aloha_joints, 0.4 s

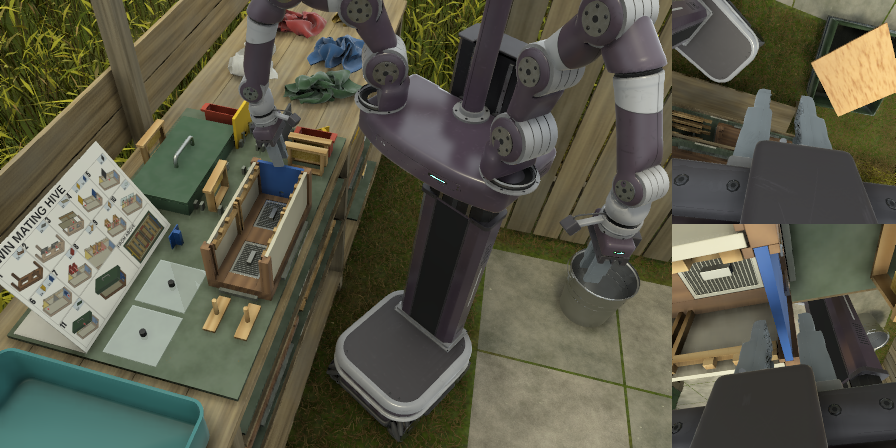R joints 45 26 40 104 8 26 6, 251 -362 182, -14 22 -97, -85 -52 0, 26. L joints 72 2 18 130 -1 30 58, 138 438 334, -1 1 -100, 78 63 0, 24. Torso joints 935. Base. Camera 969 544 1151, -49 -47 -73, -71 70 3
[1.259, 0.041, 0.308, 2.267, -0.017, 0.519, 1.006, 0.26, 0.789, 0.446, 0.694, 1.809, 0.132, 0.449, 0.109, 0.27, 0.935, 0.000, 0.000, 0.000]

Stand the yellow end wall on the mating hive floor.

[1.260, 0.040, 0.308, 2.268, -0.016, 0.520, 1.005, 0.26, 0.937, 0.452, 0.636, 1.751, -0.115, 0.503, -0.153, 0.35, 0.935, 0.000, 0.000, 0.000]
